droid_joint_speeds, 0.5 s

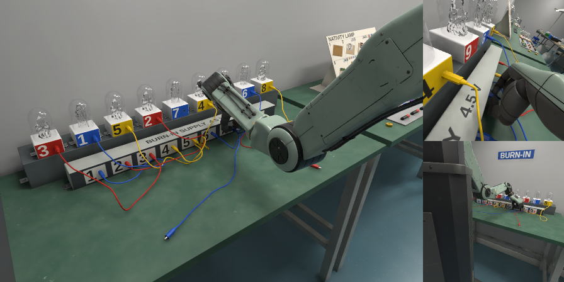R joints 38 29 70 -37 -84 92, 525 -499 25, 21 -16 -96, -59 -81 0, 0, tips 20 43 128, 25 66 131, 8 54 75, -13 52 67. Torso joints 645. Base. Camera 218 427 554, 33 -79 -51, -92 -39 0

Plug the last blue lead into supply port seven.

[0.00, 0.00, 0.00, 0.00, 0.00, 0.00, 0.95, 0.001, -0.020, 0.004, -0.002, 0.021, 0.002, 0.000, -0.001, 0.004, 0.000, -0.001, 0.004, 0.000, 0.000, 0.000, 0.000]
